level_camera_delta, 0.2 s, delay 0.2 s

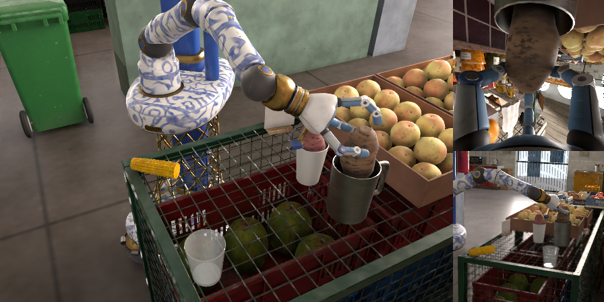R 288 455 684, 90 39 -19, 35 -39 85, 65, tips 0 -42 146, 32 27 146, -31 19 141. Camera 673, -1 58 81, 100 1 0

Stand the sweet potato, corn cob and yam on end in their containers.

R499539500500500501485t500524494i479472490m500499500
